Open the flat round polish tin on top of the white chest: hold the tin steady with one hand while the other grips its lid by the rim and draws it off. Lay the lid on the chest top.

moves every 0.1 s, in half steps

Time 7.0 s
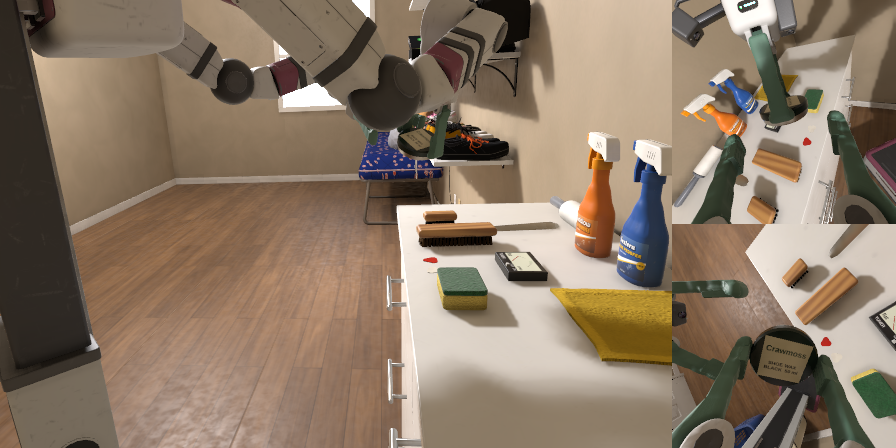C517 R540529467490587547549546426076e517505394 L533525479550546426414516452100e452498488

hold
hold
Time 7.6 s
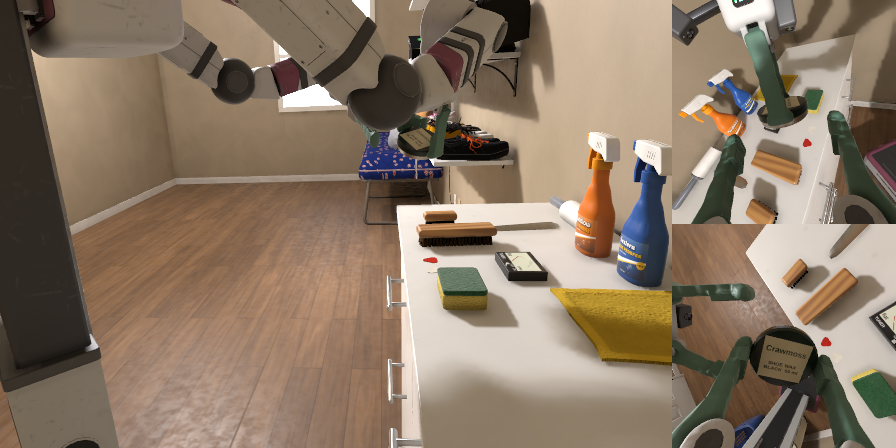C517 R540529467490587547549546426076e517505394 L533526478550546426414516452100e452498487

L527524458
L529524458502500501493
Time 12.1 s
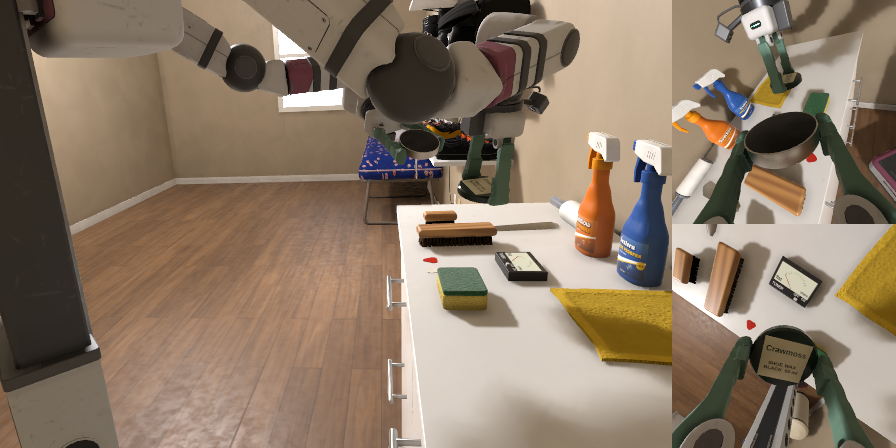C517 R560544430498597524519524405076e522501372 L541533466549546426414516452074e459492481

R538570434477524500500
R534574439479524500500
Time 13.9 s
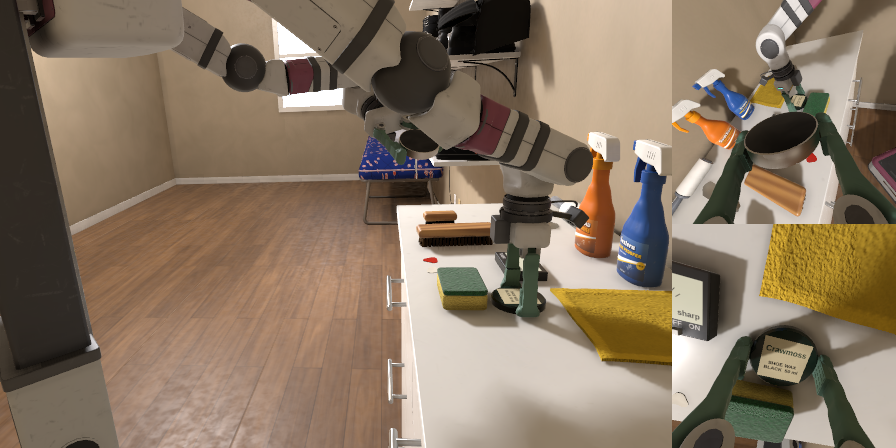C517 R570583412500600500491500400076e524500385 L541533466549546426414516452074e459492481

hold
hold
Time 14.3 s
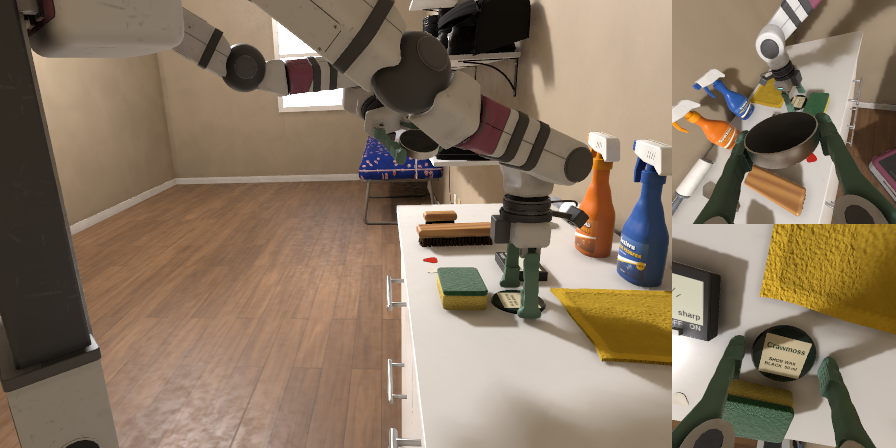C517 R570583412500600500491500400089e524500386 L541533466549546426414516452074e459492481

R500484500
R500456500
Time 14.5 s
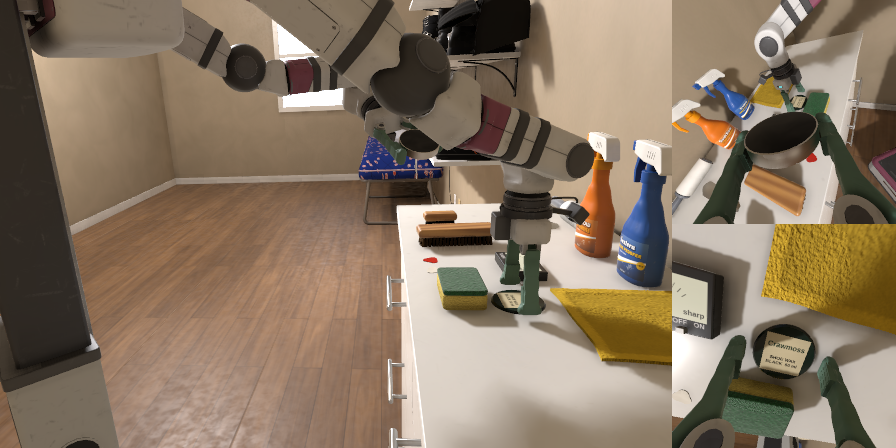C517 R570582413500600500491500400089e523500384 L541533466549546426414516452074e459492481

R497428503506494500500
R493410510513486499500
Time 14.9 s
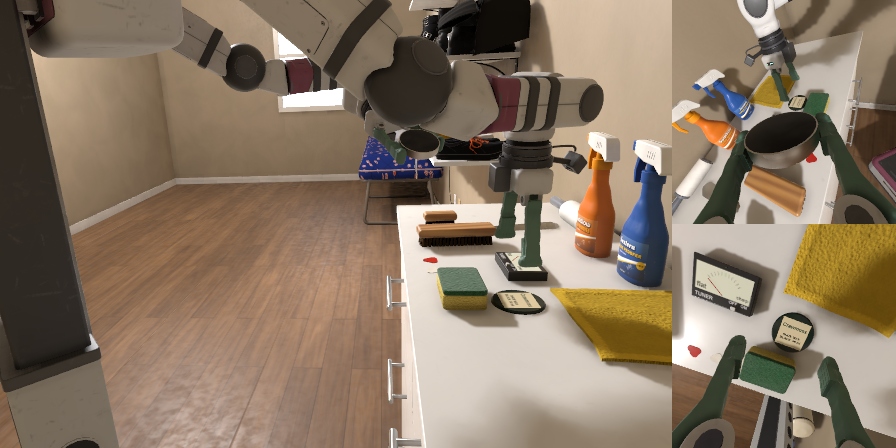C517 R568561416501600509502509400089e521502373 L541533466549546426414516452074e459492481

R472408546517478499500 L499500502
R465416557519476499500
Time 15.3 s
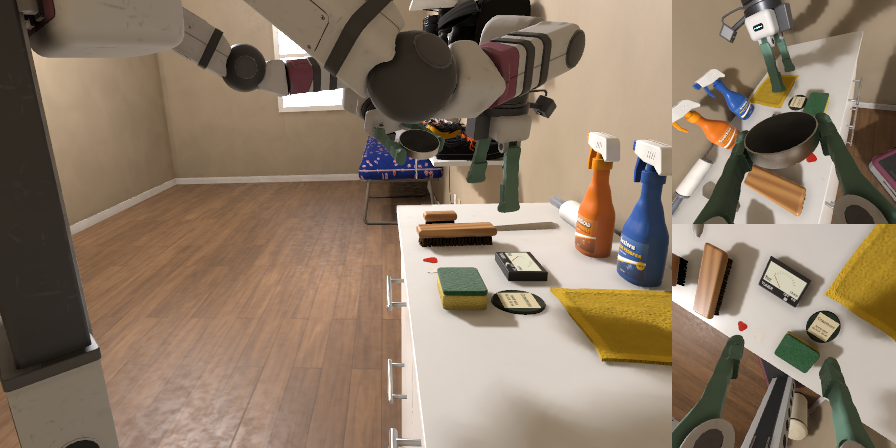C517 R561545426500598521517521404093e522501370 L541533466549546426414516452074e459492481

R458426569521474500500
R457430571521474500500
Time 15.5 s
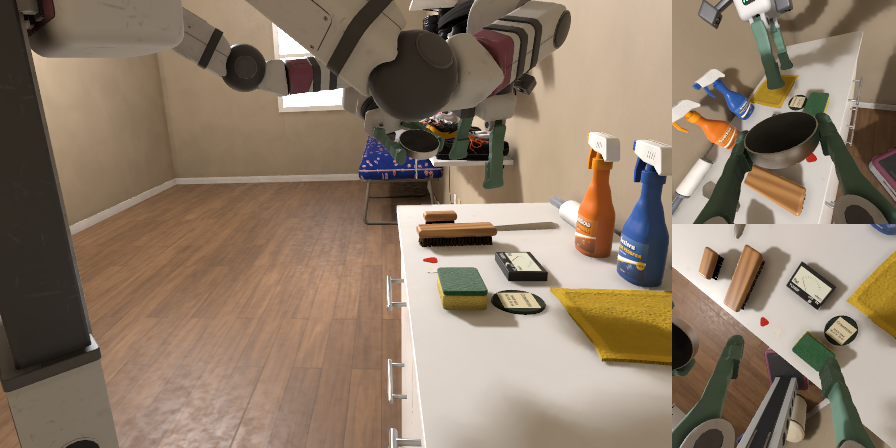C517 R555535436498595531529530409093e523501372 L541533466549546426414516452074e459492481

R458432573521476500500
R458434573519478499500
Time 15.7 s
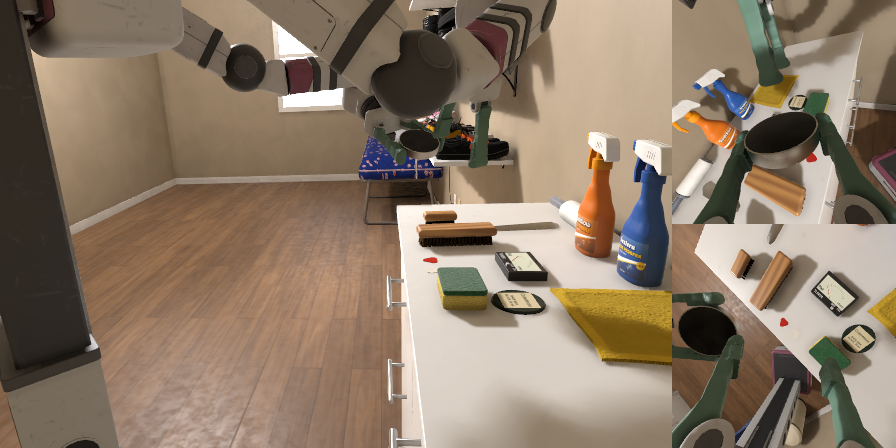C517 R551528444495593537537536414093e523500376 L541533466549546426414516452074e459492481

R455442577519478499500
R454454581517480499500
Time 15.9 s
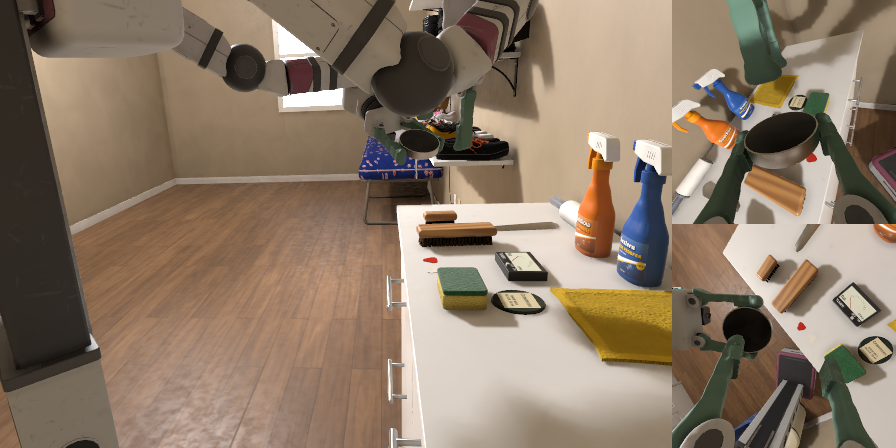C517 R546522452493590543544542420093e524500382 L541533466549546426414516452074e459492481

R462480576515484500500
R471518565509490498500
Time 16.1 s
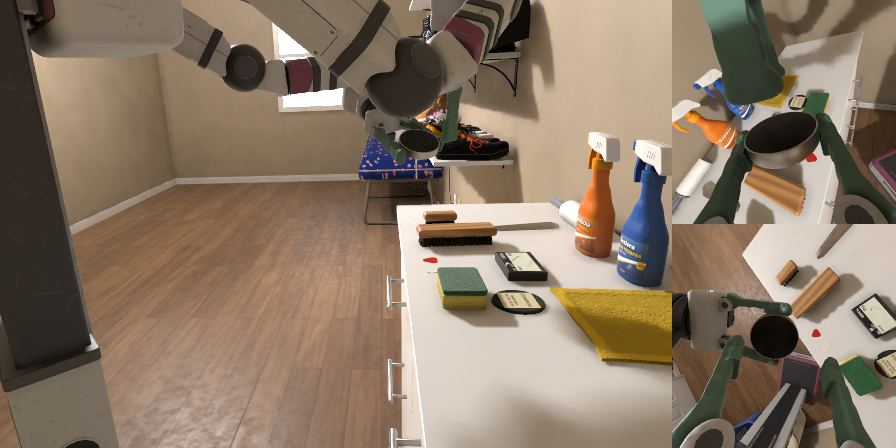C517 R543520459491588546547544424093e523501388 L541533466549546426414516452074e459492481

R482538549504494499500
R491540531
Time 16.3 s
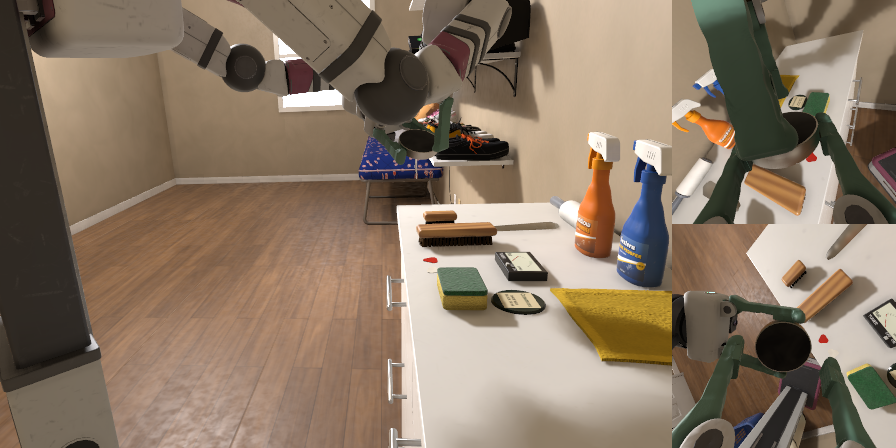C517 R540525465490588547550546426093e519503393 L541533466549546426414516452074e459492481

R496530515502500501500
R498520508
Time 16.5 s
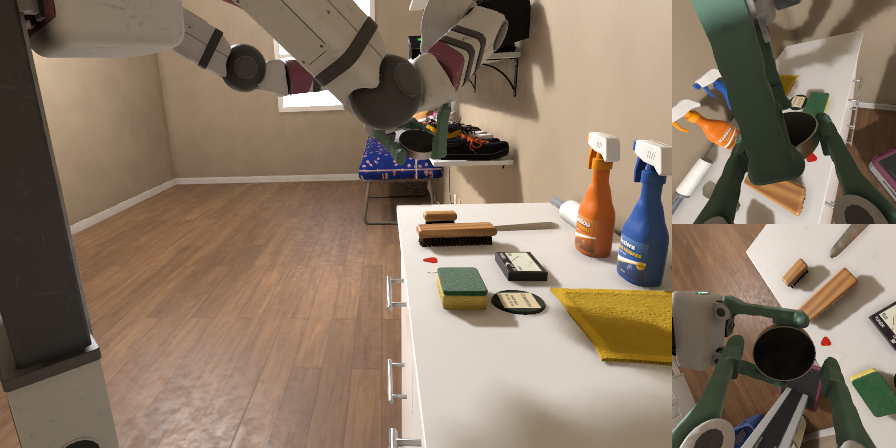C517 R540528467490587547549546426093e518505394 L541533466549546426414516452074e459492481

R499510504
R499504502
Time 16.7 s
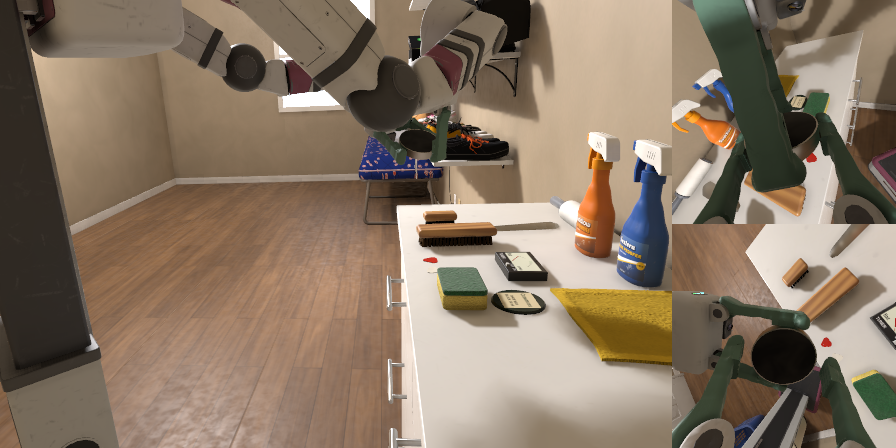C517 R540530467490587548549546426093e517505394 L541533466549546426414516452074e459492481

hold
hold
R500498500500500500476
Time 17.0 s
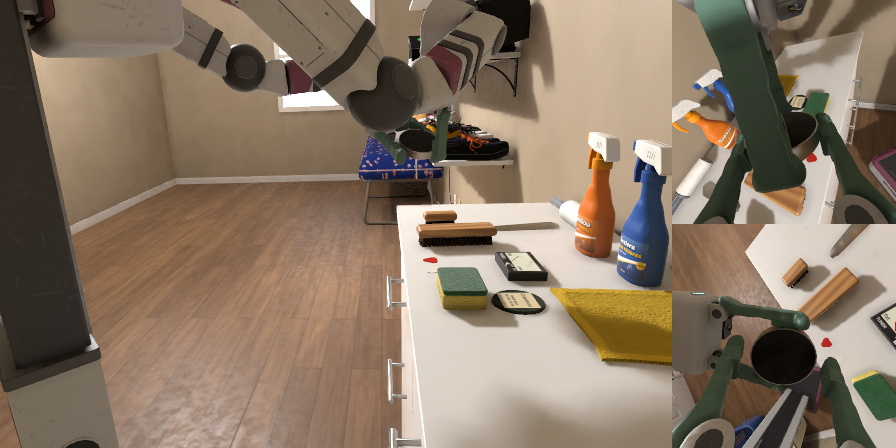C517 R540530467490587548549546426093e517505394 L541533466549546426414516452074e459492481

hold
R498500499
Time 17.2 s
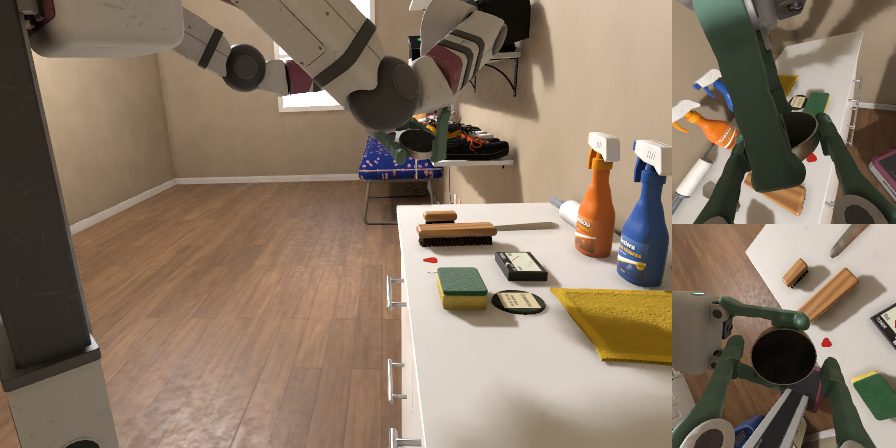C517 R540529467490587548549546426093e517505394 L541533466549546426414516452074e459492481

hold
hold
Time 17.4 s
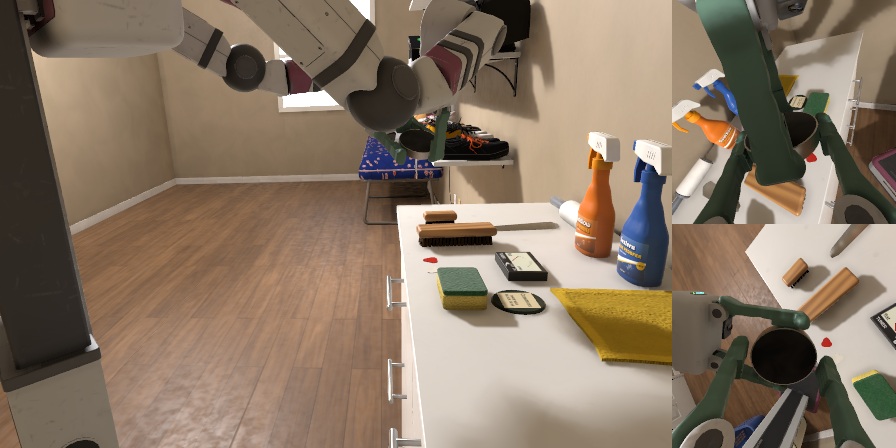C517 R540530467490587548549546426079e517505394 L541533466549546426414516452074e459492481

hold
hold
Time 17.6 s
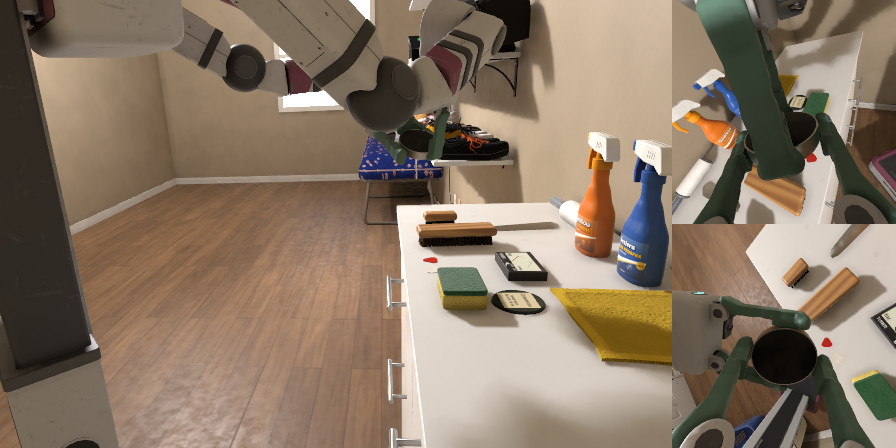C517 R540530467490587548549546426074e517505394 L541533466549546426414516452074e459492481

hold
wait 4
L500500500500500500517
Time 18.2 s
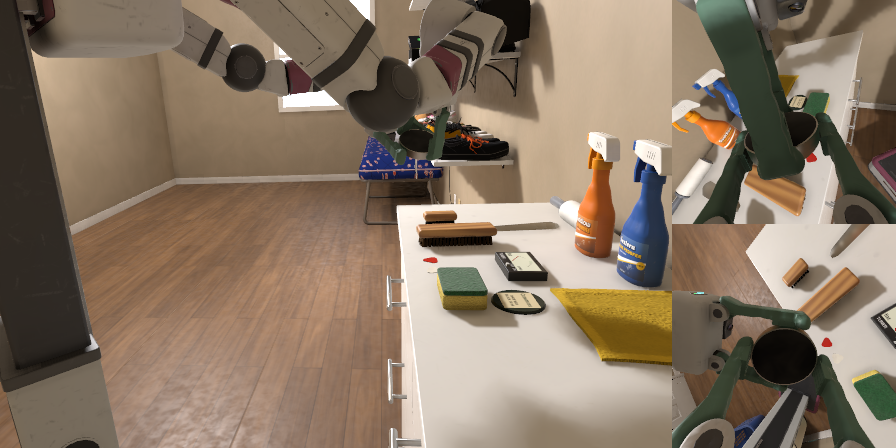C517 R540530467490587548549546426074e517505394 L541533466549546426414516452074e459492481

hold
hold
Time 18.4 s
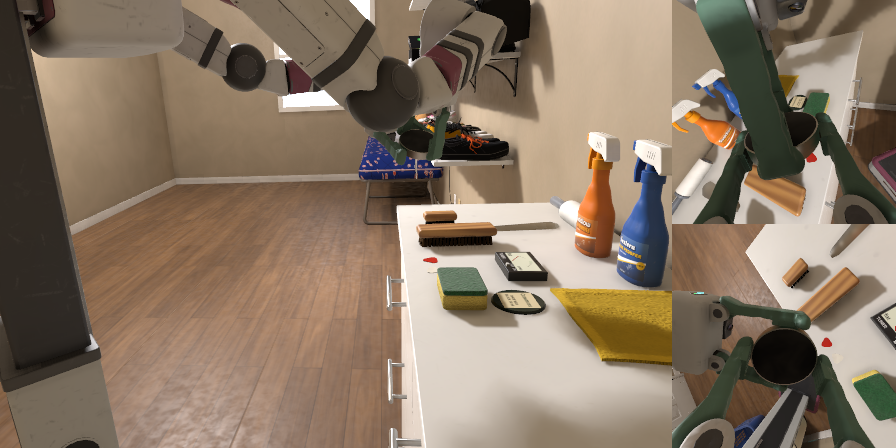C517 R540530467490587548549546426074e517505394 L541533466549546426414516452075e459492481

hold
L498498499
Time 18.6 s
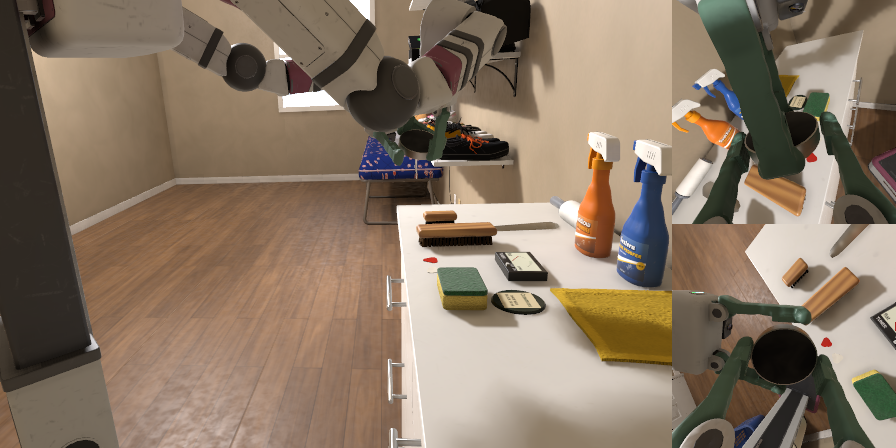C517 R540530467490587547549546426074e517505394 L541533466549546426414516452089e459492481

hold
R503488490 L493494510500500500510
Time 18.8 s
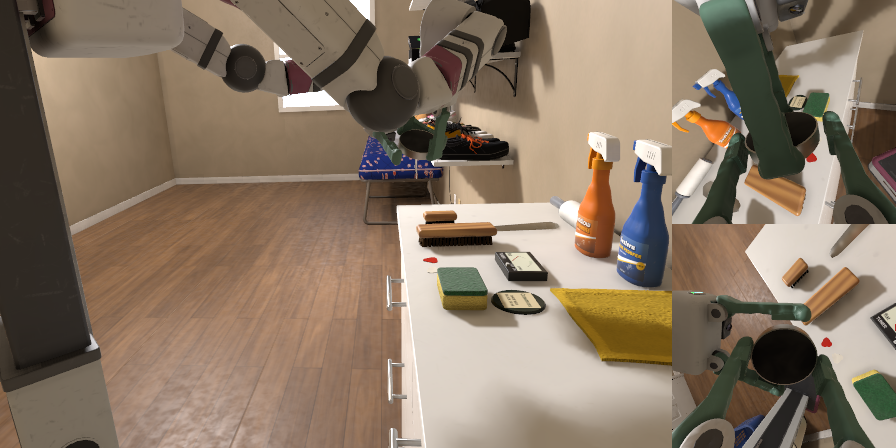C517 R540530467490587548549546426074e517505394 L541533466549546426414516452091e459492481

R505470474 L482484528
R512472451498504499500 L471474542
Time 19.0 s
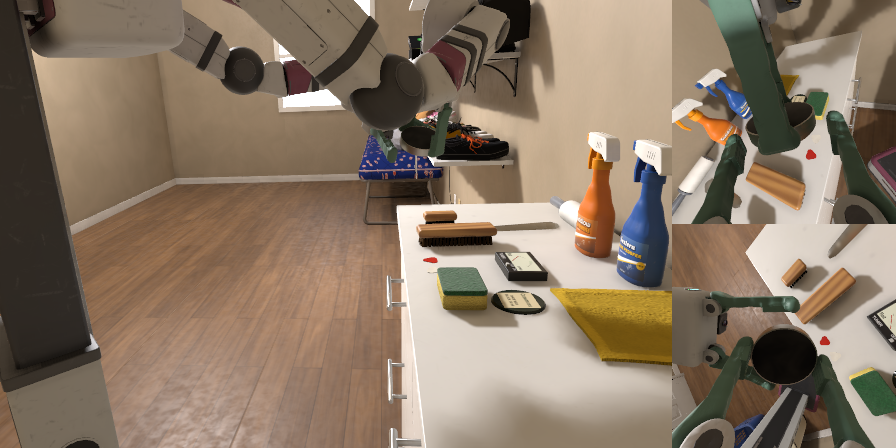C517 R541527465490587548549546426074e518504392 L540531469549546426414516452100e457494482

R517492424494510500500 L467470545
R522514407489514503500 L470474539
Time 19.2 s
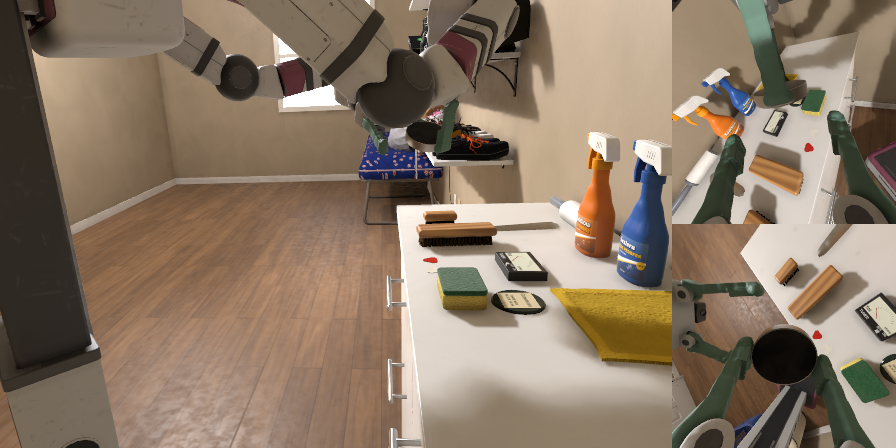C517 R543525457492588546547544423074e520504385 L536528474549547427414516452100e454497485

R526530401485516502500 L477478531
R525542403483516501500 L486486519
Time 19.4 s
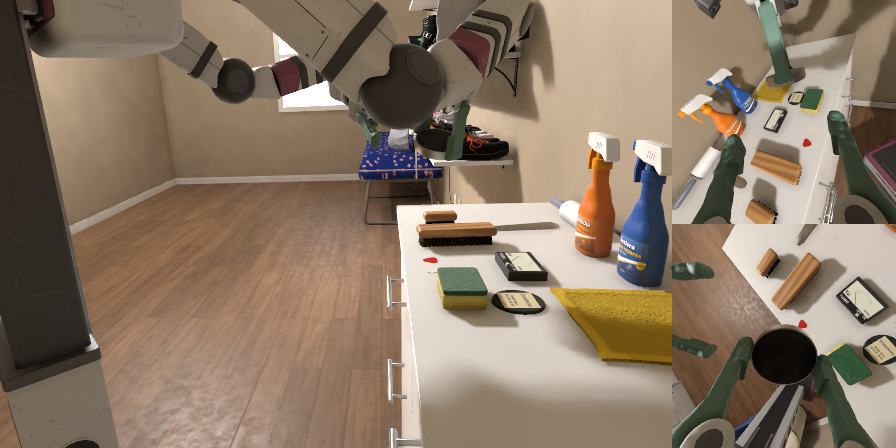C517 R545529446494591542541541418074e521503377 L533525478549547427414516452100e452498487

R525546405483518501500 L493494509
R524546407483520501500
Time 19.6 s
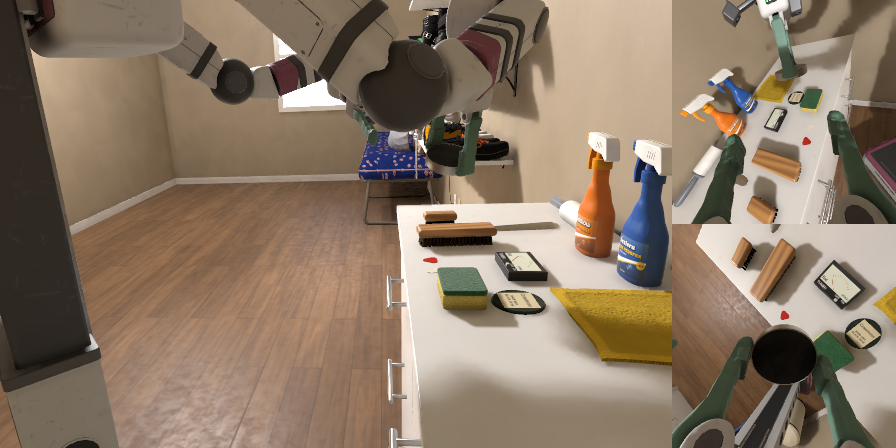C517 R547532438495592538537537415074e520503369 L533525479549546426414516452100e452498488

R524544407483520501500
R525544405483520501500
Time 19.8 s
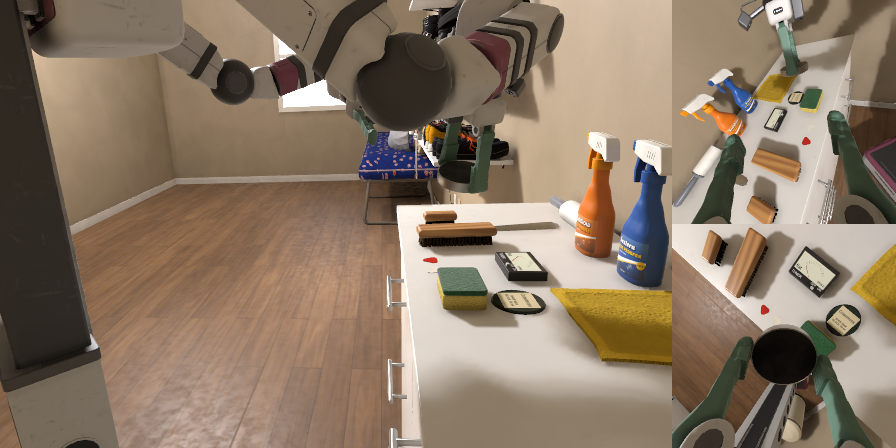C517 R550537428497595532530532410074e519502362 L533525479549546426414516452100e452498488

R525544405481522501500
R525544405481522501500
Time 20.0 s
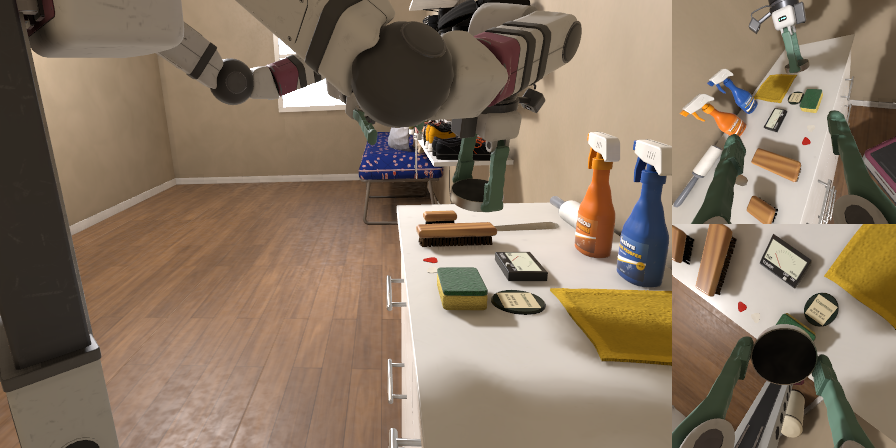C517 R554544415499597525521524405074e518500356 L533525479549546426414516452100e452498488

R525544405483522501500
R524544407483520501500
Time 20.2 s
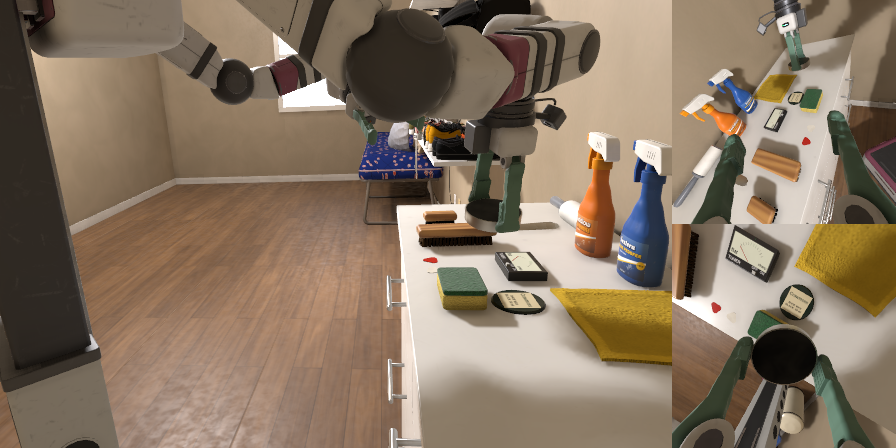C517 R557549404500598518512518402074e516499350 L533525479549546426414516452100e452498488

R522546408483520501500 L500500500
R520554416483518501500
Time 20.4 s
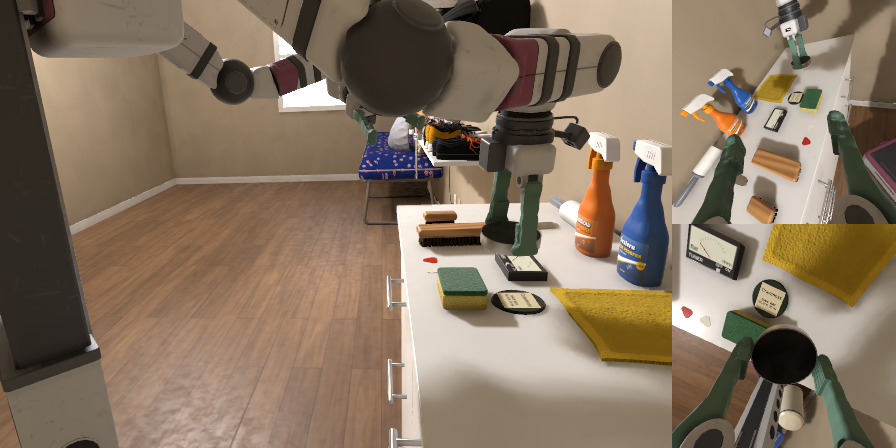C517 R559554394500599512505512401074e515497347 L533525479549546426414516452100e452498488

R517566426485518502500
R514574444485516500500
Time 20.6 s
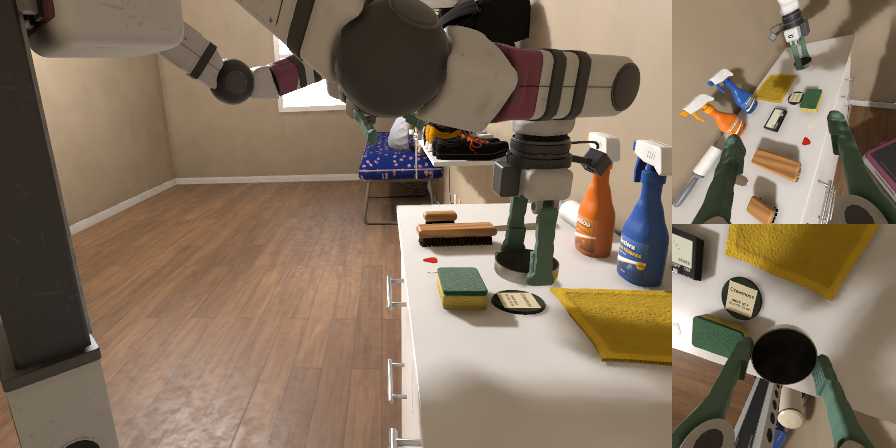C517 R561559387500600508500508400074e514498346 L533525479549546426414516452100e452498488

R510576465488512499500
R505570483492508500500
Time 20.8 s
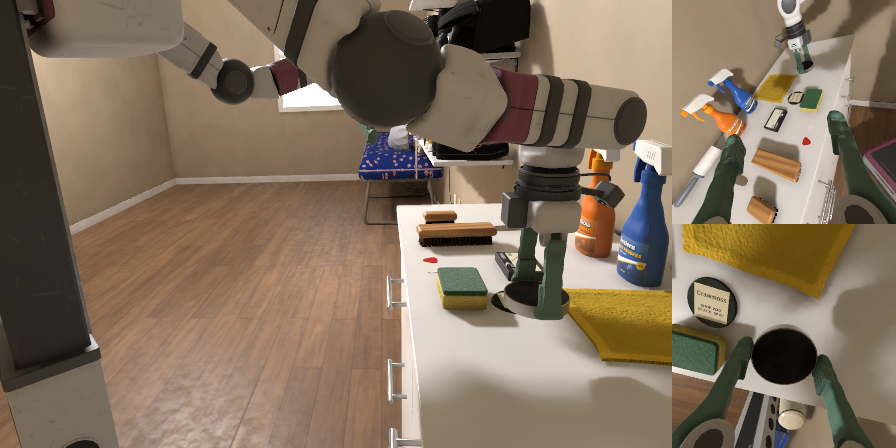C517 R562569381500600502493502400074e513500349 L533525479549546426414516452100e452498488

R502560494
R500546500
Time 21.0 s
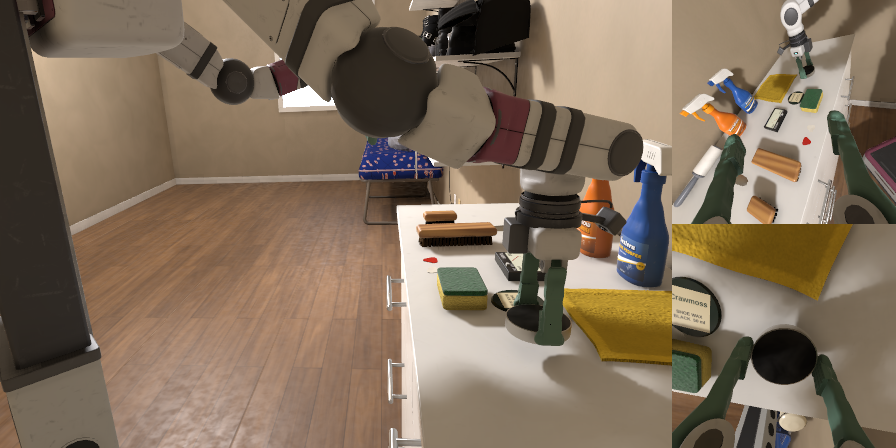C517 R563576380499600500491500400074e513502352 L533525479549546426414516452100e452498488

R498532501
R499520502
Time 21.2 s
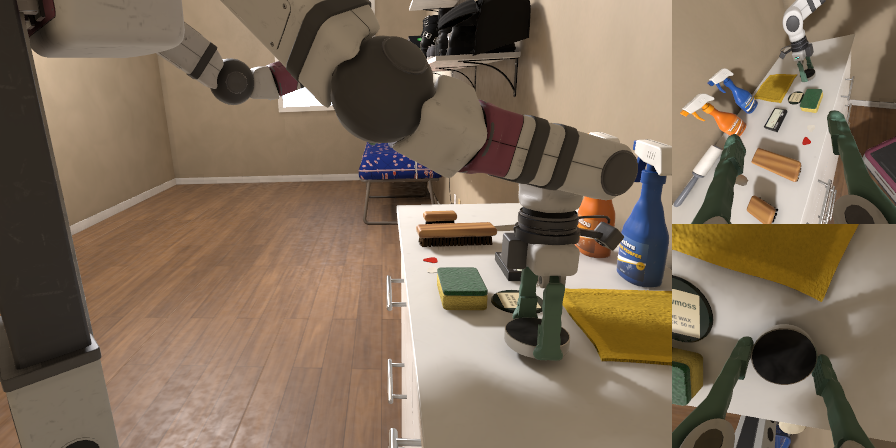C517 R563580380500600500491500400074e513504354 L533525479549546426414516452100e452498488

R499514502
R500508500
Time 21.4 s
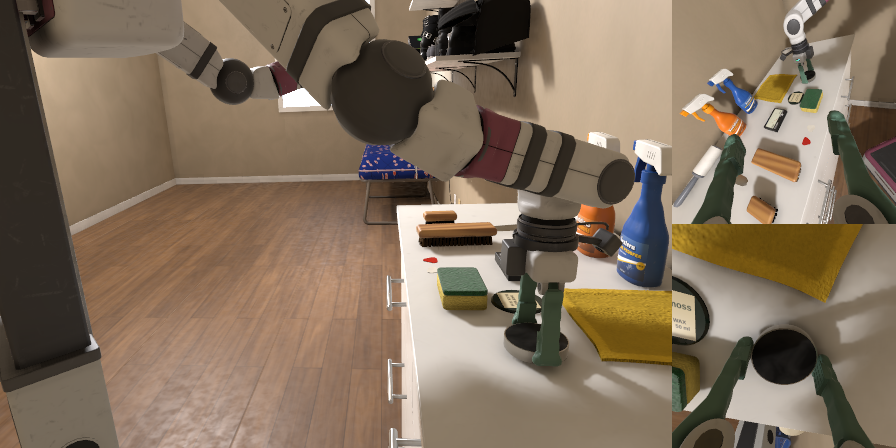C517 R563582380500600500491500400074e513504355 L533525479549546426414516452100e452498488

hold
hold
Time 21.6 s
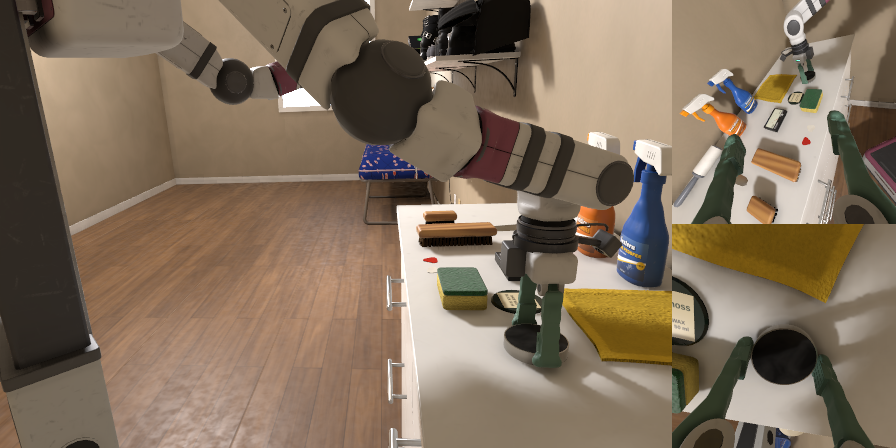C517 R563582380500600500491500400074e513504355 L532525479549546426414516452100e452498488

hold
R500502500500502500514
hold
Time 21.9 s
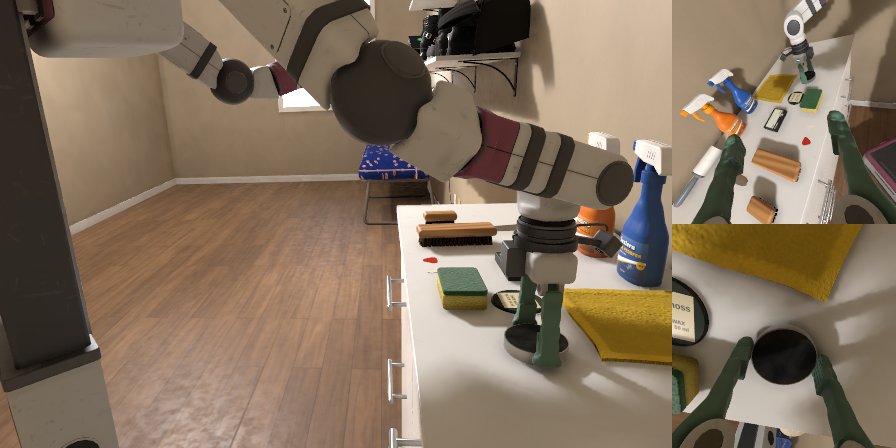C517 R563582380500600500491500400074e513504355 L532525479549546426414516452100e452498488

hold
hold
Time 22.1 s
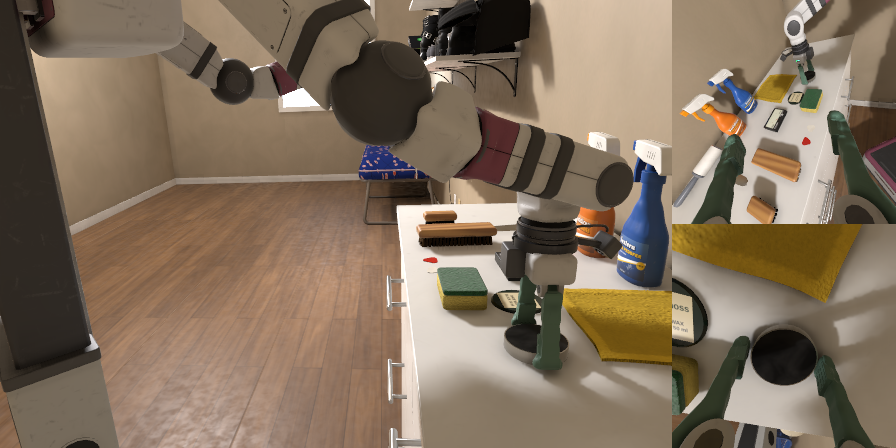C517 R563582380500600500491500400085e513504355 L533525479549546426414516452100e452498488

hold
hold
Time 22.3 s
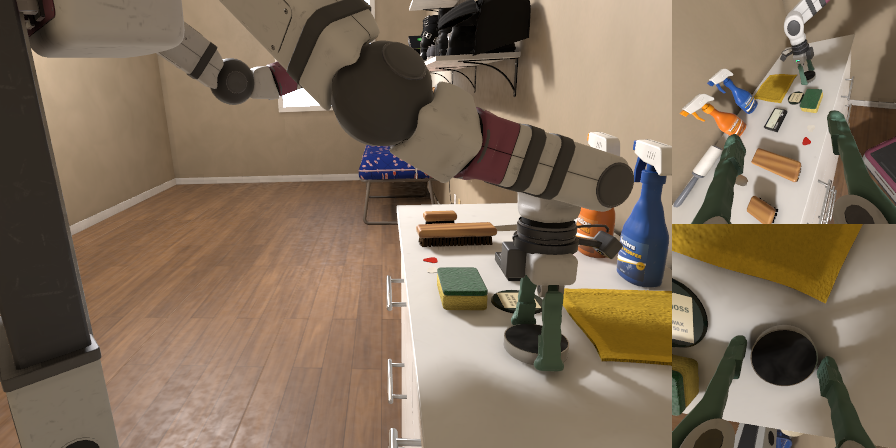C517 R563582380500600500491500400088e513504355 L533525479549546426414516452100e452498488

R500482500
R498450499
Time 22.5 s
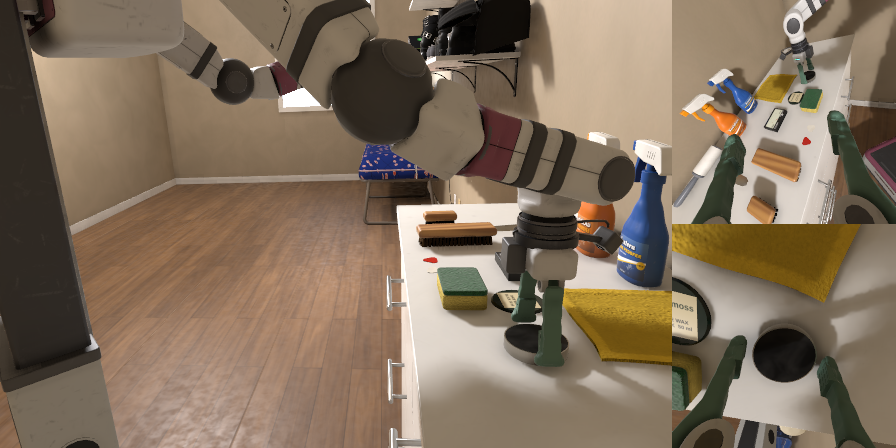C517 R563580380500600500490500400088e513504355 L533525479549546426414516452100e452498488

R498424499500500500512
R500412500
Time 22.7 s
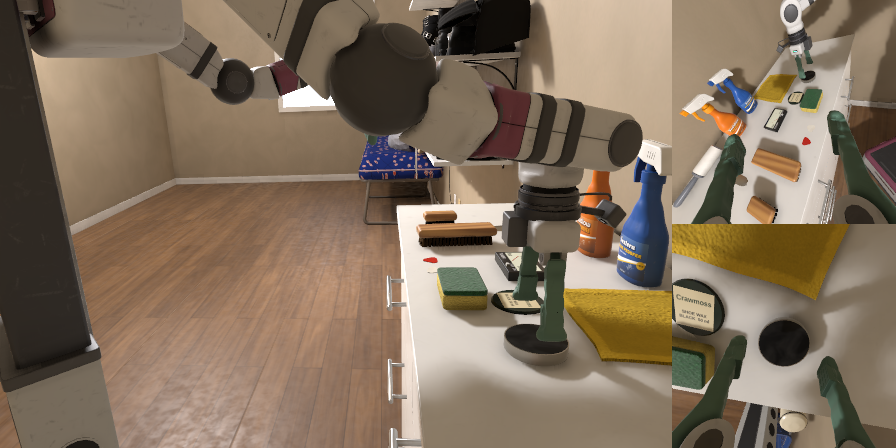C517 R563570380500600500491500400088e513502350 L533525479549546426414516452100e452498488

R500416500
R498430499
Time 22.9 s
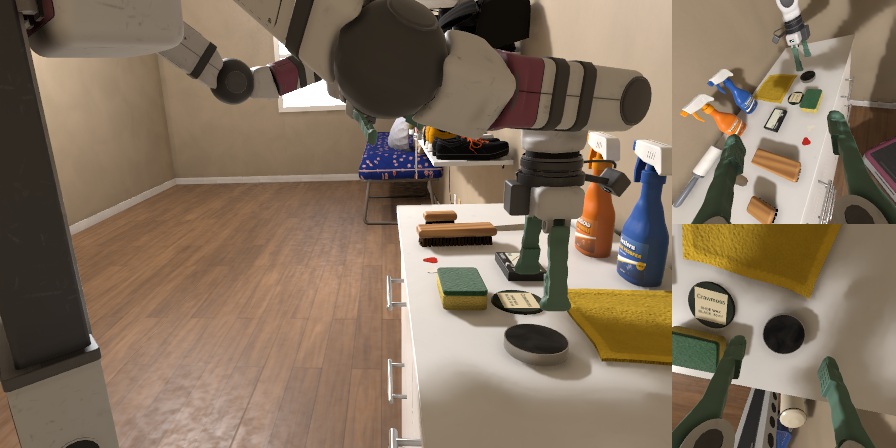C517 R563562380501600500491500400092e514498346 L533525479549546426414516452100e452498488

R500454500
R500480500
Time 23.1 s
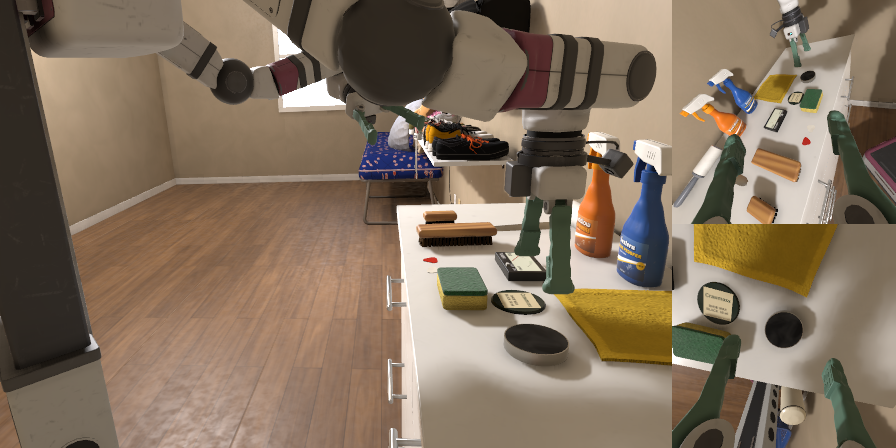C517 R563558380500600500491500400100e515495344 L533525479549546426414516452100e452498488

hold
R500500500
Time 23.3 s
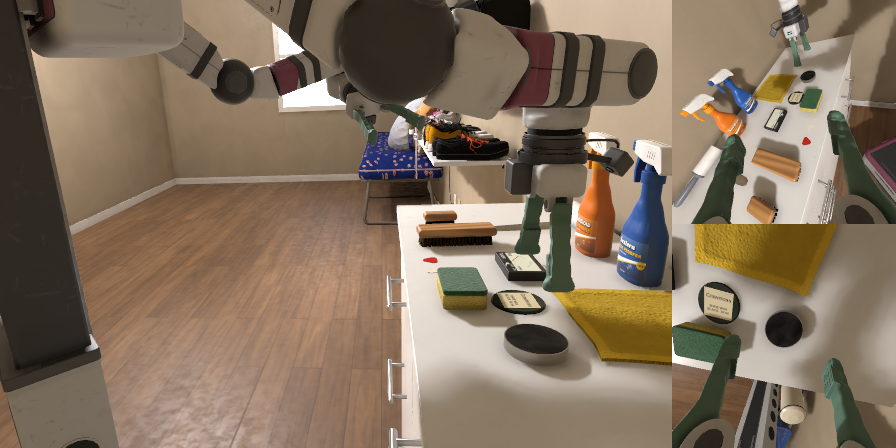C517 R562557380500600500491500400100e515495344 L533525479549546426414516452100e452498488

hold
hold
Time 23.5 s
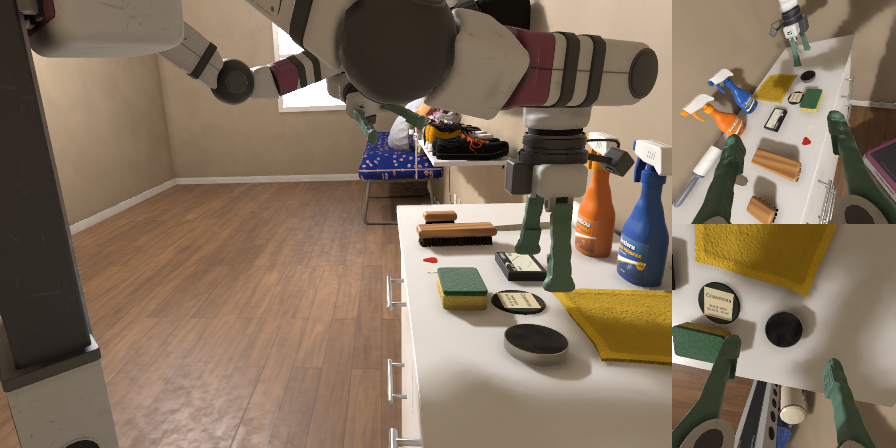C517 R563557380500600500491500400100e515495344 L533525479549546426414516452100e452498488

hold
hold
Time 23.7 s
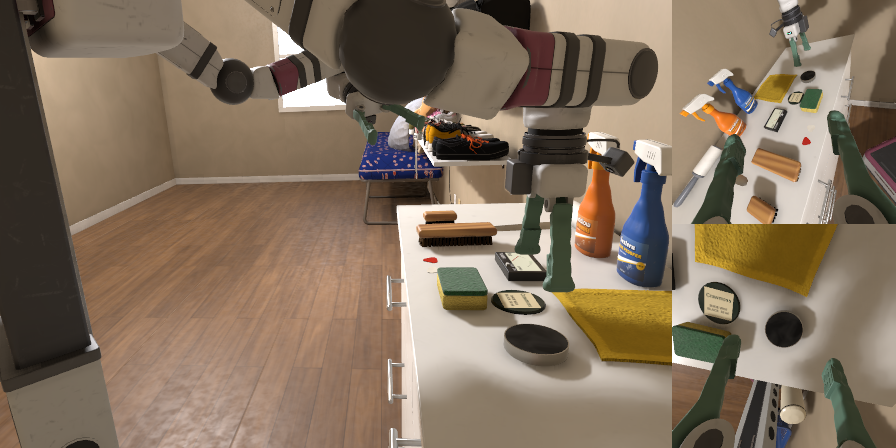C517 R563557380500600500491500400100e515495344 L533525479549546426414516452100e452498488

hold
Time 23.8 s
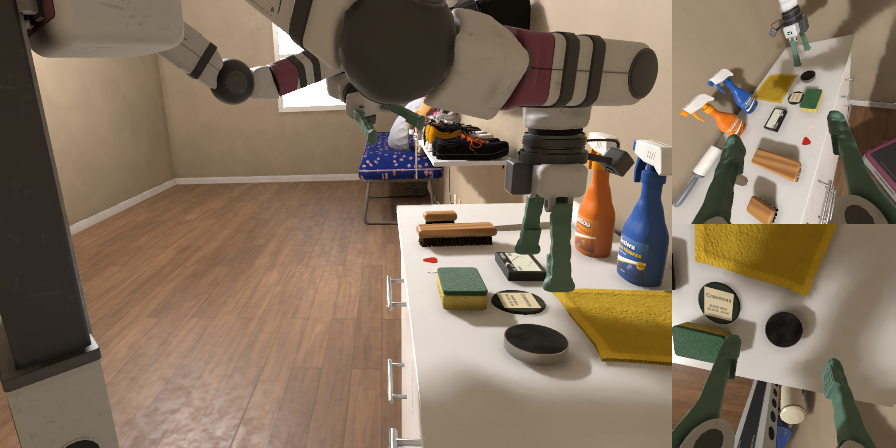C517 R563557380500600500491500400100e515495344 L533525479549546426414516452100e452498488

hold
hold
hold
hold
hold
L500500500
done
